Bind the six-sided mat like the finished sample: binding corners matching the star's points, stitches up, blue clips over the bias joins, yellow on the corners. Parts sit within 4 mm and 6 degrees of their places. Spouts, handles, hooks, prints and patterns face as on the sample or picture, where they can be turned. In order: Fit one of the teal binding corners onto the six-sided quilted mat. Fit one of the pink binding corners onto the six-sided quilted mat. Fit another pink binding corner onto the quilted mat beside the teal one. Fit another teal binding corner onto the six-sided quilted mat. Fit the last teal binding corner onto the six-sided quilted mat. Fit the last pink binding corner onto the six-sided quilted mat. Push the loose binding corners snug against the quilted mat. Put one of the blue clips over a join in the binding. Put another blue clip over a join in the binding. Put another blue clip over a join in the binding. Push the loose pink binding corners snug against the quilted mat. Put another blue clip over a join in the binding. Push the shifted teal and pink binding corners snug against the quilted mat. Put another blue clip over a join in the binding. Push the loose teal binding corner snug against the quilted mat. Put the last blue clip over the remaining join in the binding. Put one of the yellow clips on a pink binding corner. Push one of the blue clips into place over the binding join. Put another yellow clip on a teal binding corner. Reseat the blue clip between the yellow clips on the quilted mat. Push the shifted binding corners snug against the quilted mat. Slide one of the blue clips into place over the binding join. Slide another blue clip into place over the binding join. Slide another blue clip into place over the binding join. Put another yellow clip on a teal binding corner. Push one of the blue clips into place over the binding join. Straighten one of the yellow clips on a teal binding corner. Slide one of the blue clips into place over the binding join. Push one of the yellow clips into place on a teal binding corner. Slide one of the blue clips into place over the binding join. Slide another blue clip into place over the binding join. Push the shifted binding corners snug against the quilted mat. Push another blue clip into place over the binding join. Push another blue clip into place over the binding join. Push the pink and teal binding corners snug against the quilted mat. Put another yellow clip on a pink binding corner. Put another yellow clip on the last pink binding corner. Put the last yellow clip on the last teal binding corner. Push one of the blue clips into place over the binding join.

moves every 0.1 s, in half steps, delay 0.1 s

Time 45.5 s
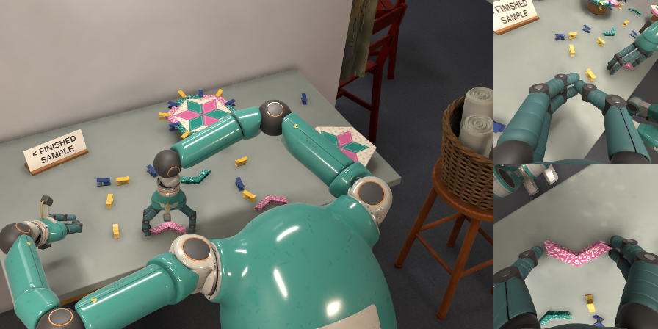C542 R462839564499600500400499492097t500443645i512557646m488557646e530766596 L405813543531557576595487471000t500506644i512497646m488497646e425773434

Rt500501501i500499501m500499501
Rt500503501i500498501m500498501
Rt500506501i500496501m500496501
Rt500508500i500494500m500494500
Rt500509500i500493500m500493500
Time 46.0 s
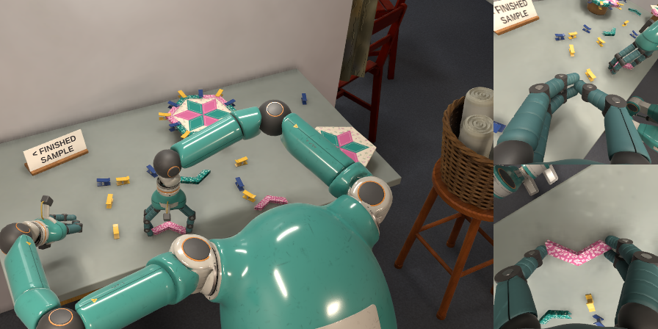C542 R462839564499600500400499492086t500449646i512552647m488552647e530766596 L405813543531557576595487471000t500506644i512497646m488497646e425773434

Rt500508500i500493500m500492500
Rt500508500i500493500
Rt500509500i500493500m500492500
R503502501i500493500
R503490501
R500472500e502480495
R500442500e505466493
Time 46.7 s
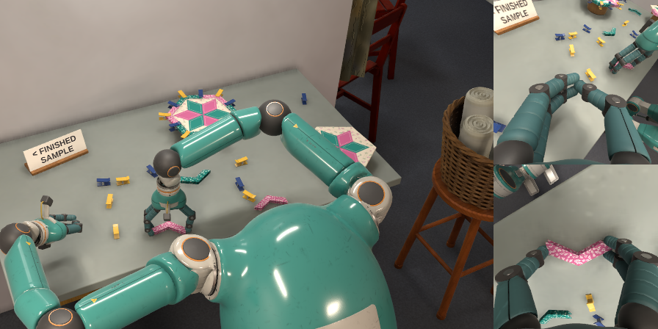C542 R463838564499600500400499492082t500450646i512549647m488550647e530764595 L405813543531557576595487471000t500506644i512497646m488497646e425773434

R500420500e510460493
R500412500e510456490
R500414500e509456486
R500436500
R500462500
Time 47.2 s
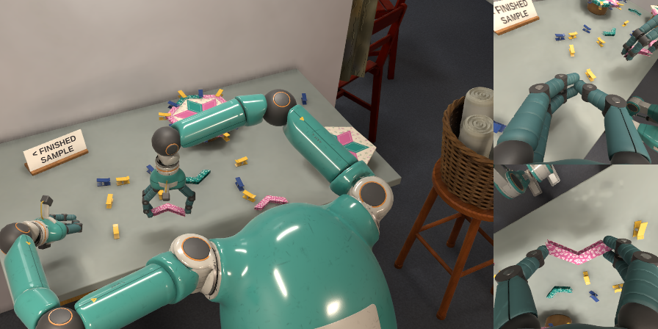C542 R463817564499600500400499492082t500450646i512549647m488550647e532754593 L405813543531557576595487471000t500506644i512497646m488497646e425773435

R498482501
hold
hold
hold
B498497500
B493491500
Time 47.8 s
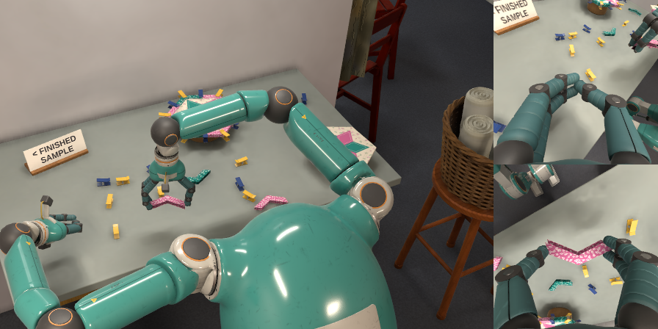C542 R462814564499600500400499492082t500450646i512549647m488550647e533753592 L405813543531557576595487471000t500506644i512497646m488497646e425773434

B486483500
R506498499 B482477500
B482477500
B486482501
B492491500
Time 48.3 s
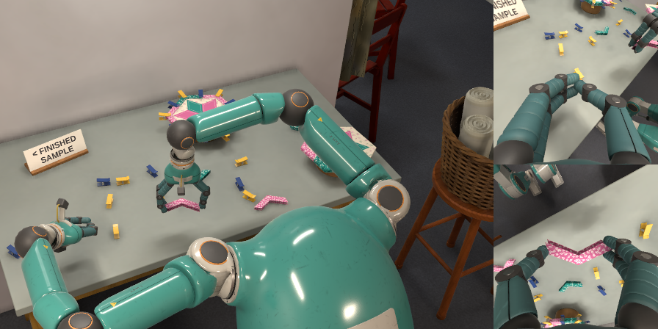C542 R474814561499600500400499492082t500450646i512549647m488550647e543753590 L416813541531557576595487470000t500506644i512497646m488497646e435773432

hold
hold
hold
hold
hold
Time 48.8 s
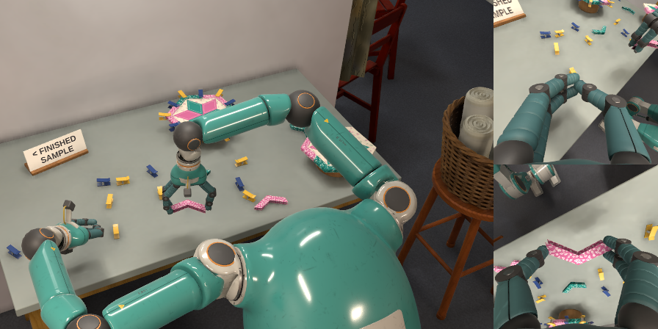C542 R476814561499600500400499492082t500450646i512549647m488550647e546753590 L418813540531557576595487471000t500506644i512497646m488497646e438773431

hold
hold
L510498506500502500500
L525494516498504501500
L545488533498506501500
